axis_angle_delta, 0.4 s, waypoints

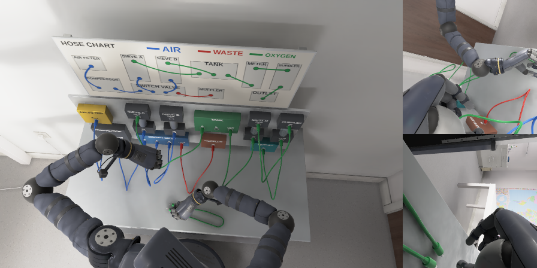R 305 127 72, 0 72 -70, -100 1 0, 14, tips 15 26 124, 15 66 125, 6 44 75, -10 40 66, -21 39 60. L 406 225 371, 41 -7 -91, 17 99 0, 19, tips 15 -23 124, 15 -70 125, 7 -44 74, -10 -40 66, -21 -39 60. Base. Camera 106 -77 1442, 39 14 -91, 33 -94 -1

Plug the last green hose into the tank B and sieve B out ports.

right position: -0.3 0.8 -0.7; rotation: 0.28 -0.04 0.96 1.6; gripper: 1.4; thumb: 0.1 0.1 0.0; index: 0.0 0.0 0.0; middle: 0.0 0.0 0.0; ring: 0.0 0.0 0.1; little: 0.0 0.1 0.0
left position: 0.0 -0.1 0.0; gripper: 1.9; thumb: 0.0 -0.1 0.0; index: 0.0 0.0 0.0; middle: 0.0 0.0 0.0; ring: 0.0 0.0 0.0; little: 0.0 0.0 0.0
base: 0.0 0.0 0.0
